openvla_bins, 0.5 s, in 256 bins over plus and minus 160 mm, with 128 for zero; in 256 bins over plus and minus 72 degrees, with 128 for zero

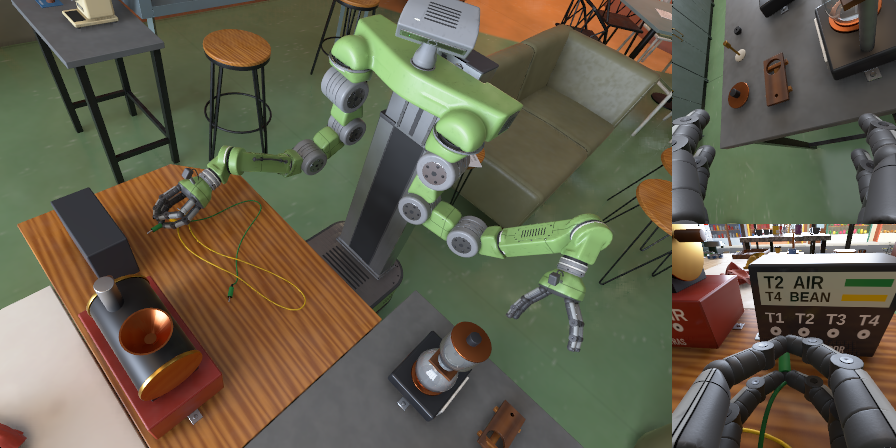R -463 -13 1012, -66 68 -33, -75 -59 29, 0, tips 18 -2 145, 18 6 147, -18 8 147, -18 -8 146. L 499 254 918, -38 92 9, -58 -31 75, 126, tips 18 74 147, 18 -74 147, -18 -74 147, -18 74 147. Base. Camera 942, 19 -61 -77

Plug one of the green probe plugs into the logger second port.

114 133 139 126 133 134 0 128 128 128 128 128 128 128 128 128 128 128 128 128 128 128 128 128 128 255 128 128 128 128 128 128 128 128 128 128 128 128 128 128 128
